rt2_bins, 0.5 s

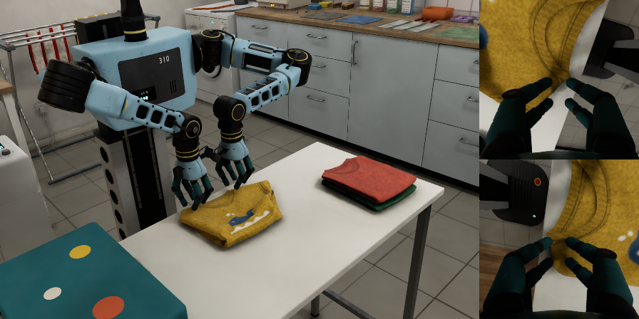R 335 -54 34, 0 0 -100, 97 23 0, 18, tips 19 -17 131, 19 17 131, -19 17 131, -19 -17 131. L 335 93 34, 0 0 -100, -97 -23 0, 19, tips 18 18 131, 19 -18 131, -19 -17 131, -19 17 131. Base. Camera 1213 -586 688, -69 55 -47, 65 76 -6

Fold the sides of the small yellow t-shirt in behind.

0 128 128 116 128 128 128 214 128 128 128 128 128 128 128 128 128 128 128 128 128 128 116 128 128 128 211 128 128 128 128 128 128 128 128 128 128 128 128 128 128 128
